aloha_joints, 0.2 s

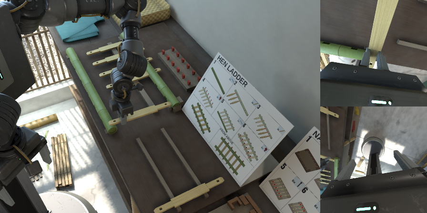R joints 120 17 -95 130 -74 24 -154, 373 -100 423, 0 0 -100, 0 -100 0, 110. L joints 53 67 -95 123 -61 -28 14, 280 383 77, -5 -6 -100, 83 -56 -1, 19. Torso joints 920. Base. Camera 818 -300 1092, -32 59 -74, 88 48 0
[0.926, 1.174, -1.660, 2.151, -1.072, -0.493, 0.238, 0.17, 2.095, 0.290, -1.655, 2.274, -1.284, 0.425, -2.688, 1.00, 0.920, 0.000, 0.000, 0.000]

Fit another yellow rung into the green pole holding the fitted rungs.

[0.837, 1.322, -1.670, 2.199, -0.941, -0.506, 0.088, 0.00, 2.096, 0.290, -1.655, 2.276, -1.284, 0.424, -2.686, 1.00, 0.920, 0.000, 0.000, 0.000]
